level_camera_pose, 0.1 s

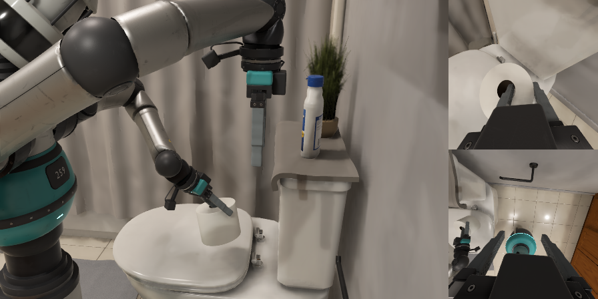R 58 242 655, 0 100 0, -14 0 -99, 80. L -4 568 1036, 62 74 27, 59 -20 -78, 41. Camera 742, 0 35 94, 100 0 0
R515560414500600500486500401080 L499642509562574527559480422041

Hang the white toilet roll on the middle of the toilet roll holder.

L499637502571569517553465423036
